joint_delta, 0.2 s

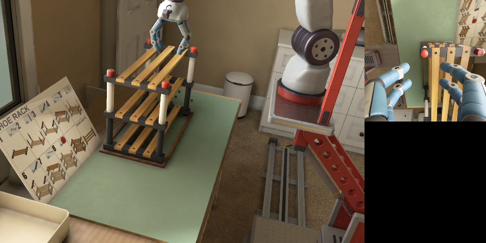R joints -23 18 107 0 55 24, 631 198 460, 0 -1 -100, 100 0 0, 58, tips 18 -37 147, 18 37 146, -18 36 147, -18 -37 147. Torso joints 573. Base. Camera 331 1356 855, 17 -86 -49, -96 -25 11

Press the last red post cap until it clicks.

R500491488500522500502t500500500i500502500m500502500r500498499 B500500500
